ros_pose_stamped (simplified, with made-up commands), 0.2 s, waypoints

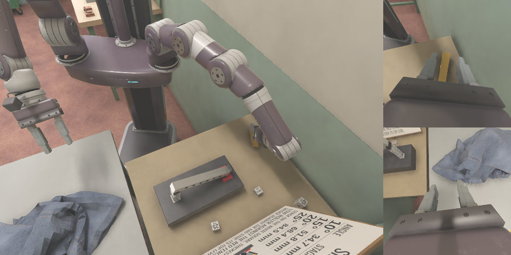R 481 -53 205, 55 38 -74, 56 -83 -1, 46. L 277 584 81, -77 -2 -64, -3 100 1, 46. Base. Camera 749 323 701, -59 -1 -81, -6 100 4
right_pose: {position: {x: 0.4811, y: -0.0534, z: 0.2047}, orientation: {x: -0.893, y: -0.274, z: -0.341, w: 0.109}}
right_gripper: {position: 0.0456}
left_pose: {position: {x: 0.2769, y: 0.5840, z: 0.0812}, orientation: {x: 0.016, y: -0.906, z: 0.003, w: 0.423}}
left_gripper: {position: 0.0457}
base: {forward: 0.0000, left: 0.0000, turn_left: 0.000}

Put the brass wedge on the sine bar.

right_pose: {position: {x: 0.4811, y: -0.0530, z: 0.2048}, orientation: {x: -0.893, y: -0.274, z: -0.341, w: 0.109}}
left_pose: {position: {x: 0.2758, y: 0.5835, z: 0.0759}, orientation: {x: 0.015, y: -0.906, z: 0.003, w: 0.423}}
base: {forward: -0.0001, left: -0.0002, turn_left: 0.000}
